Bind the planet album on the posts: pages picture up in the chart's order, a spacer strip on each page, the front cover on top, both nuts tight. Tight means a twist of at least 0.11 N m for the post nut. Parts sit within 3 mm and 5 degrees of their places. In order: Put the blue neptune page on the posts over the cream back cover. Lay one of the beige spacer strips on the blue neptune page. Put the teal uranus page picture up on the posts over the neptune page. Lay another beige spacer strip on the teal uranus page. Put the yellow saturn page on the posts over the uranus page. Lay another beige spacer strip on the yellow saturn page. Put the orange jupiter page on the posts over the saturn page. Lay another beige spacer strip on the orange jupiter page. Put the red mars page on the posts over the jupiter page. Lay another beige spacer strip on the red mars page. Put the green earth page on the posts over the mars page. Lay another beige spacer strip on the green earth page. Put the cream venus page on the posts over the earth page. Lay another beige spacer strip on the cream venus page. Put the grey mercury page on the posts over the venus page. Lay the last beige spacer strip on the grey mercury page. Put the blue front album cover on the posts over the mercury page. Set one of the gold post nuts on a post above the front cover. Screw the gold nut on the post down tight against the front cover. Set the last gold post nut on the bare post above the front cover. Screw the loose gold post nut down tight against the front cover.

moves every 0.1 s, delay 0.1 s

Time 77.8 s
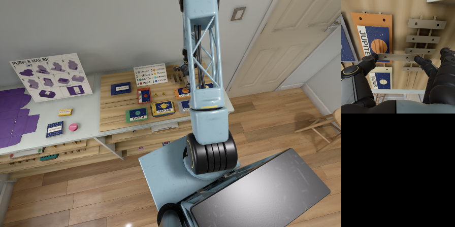C562 R528722439500600501480499598097t500434676i530612667m500555678r470611667e521554381

R453494452e468481477
R453494452e469482476
R453493452e470483475
R453494453e470485475
R454494455e470487474
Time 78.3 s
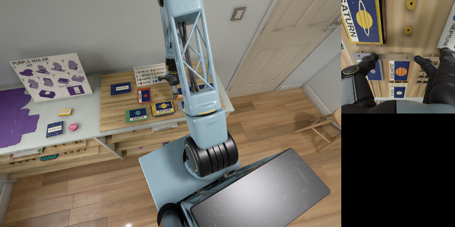C562 R503718414500600501481499598097t500434676i530611668m500555678r470611667e505544368

R457494456e471488474
R460494459e473490475
R463495463e476491476
R468496469e479493479
R474496473e483494481
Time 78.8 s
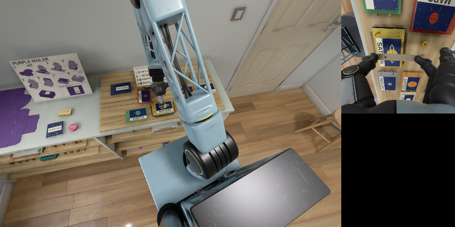C562 R482715392500600501481499598097t500434676i530611668m500555678r470611667e489537354

R480496480e488495486
R487498486e493497490
R493499494e497499496
R498500498e500500499
Re501500501
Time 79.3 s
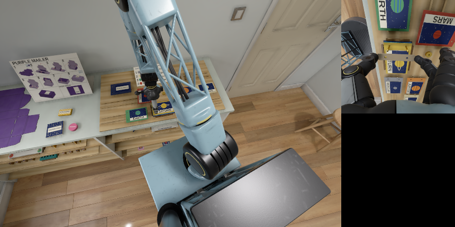C562 R474714385500600500481500598097t500434676i530611668m500555678r470611667e483535347

hold
R499500501
R496502501500499500500
R493505500
R493508500
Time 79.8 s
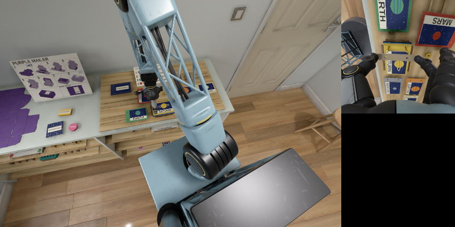C562 R473714385500600500480500598097t500434676i530611668m500555678r470611667e483536347

R495509501
R498509501
R500509500
R501508500
R500507500
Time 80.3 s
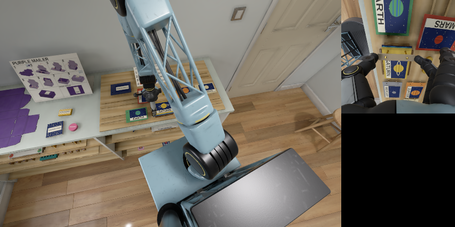C562 R471719385500600500480500598097t500434676i530611668m500555678r470611667e480539350

R500505500
R500502500
hold
hold
R500509500t500502500m500497500
